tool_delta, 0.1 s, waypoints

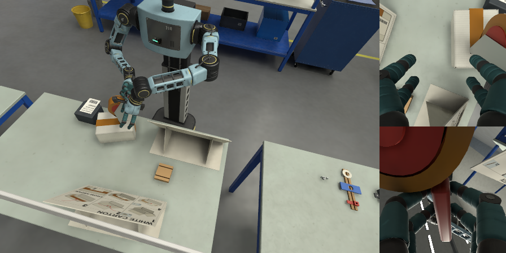R -242 742 692, 24 -15 -96, 85 50 14, 15, tips 18 -17 131, 19 15 130, -19 17 130, -19 -15 131. L -249 761 569, -45 89 -6, -14 0 99, 74, tips 19 45 131, 19 -45 131, -19 -45 132, -19 45 131. Base. Camera 1835, 6 81 58, 100 -8 0

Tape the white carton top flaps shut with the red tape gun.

R484583502494500472485t501526488i500467479m500463478r500536476 L504496502506482488500t500499500i500501500m500500500r500500500 B500501499
